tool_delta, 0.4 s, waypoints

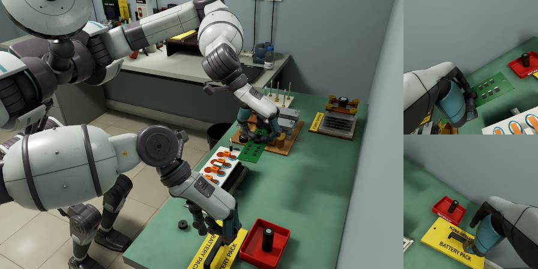R 2 572 470, 0 100 0, 88 0 -47, 23, tips 21 28 153, 22 88 154, 8 55 93. L 146 525 766, 5 100 -2, -91 5 41, 3, tips 25 -40 134, 28 -72 135, 9 -56 79. Base. Camera 674, -3 54 84, 100 5 0

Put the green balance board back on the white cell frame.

R500500500t500500500i500501500m500500500 L579558508500500500497t501494498i501507496m500501501 B500500500
